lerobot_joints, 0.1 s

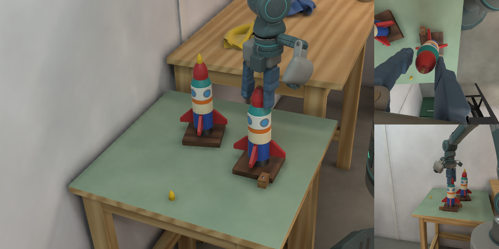R joints -38 15 108 0 57 -27, 411 296 209, 0 0 -100, -91 42 0, 51. Torso joints 80. Base. Camera 151 1320 823, 36 -77 -54, -92 -38 -7
{"j1.pos": -37.9, "j2.pos": 15.0, "j3.pos": 107.7, "j4.pos": -0.2, "j5.pos": 57.2, "j6.pos": -27.1, "grip.pos": 57, "t1.pos": 80.1, "forward.pos": 0.0, "left.pos": 0.0, "turn_left.pos": 0.0}

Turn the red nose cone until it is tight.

{"j1.pos": -36.9, "j2.pos": 13.8, "j3.pos": 109.3, "j4.pos": -0.2, "j5.pos": 56.8, "j6.pos": -58.0, "grip.pos": 57, "t1.pos": 80.1, "forward.pos": 0.1, "left.pos": -0.1, "turn_left.pos": 0.0}
